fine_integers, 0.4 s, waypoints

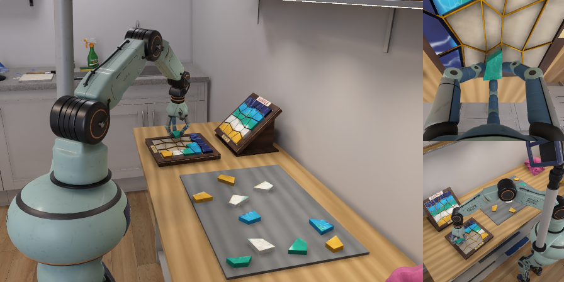R 355 562 61, -3 17 -98, -89 45 11, 32, tips 0 -24 147, 22 12 146, -21 12 146. Base. Camera 49 -1074 654, 26 90 -36, 96 -27 1
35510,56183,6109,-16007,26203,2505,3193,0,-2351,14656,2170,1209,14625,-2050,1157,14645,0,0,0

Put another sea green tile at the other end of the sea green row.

35589,56268,4605,-15920,26124,3024,1696,0,-1662,14448,1548,669,14337,-1337,606,14347,-19,-16,1
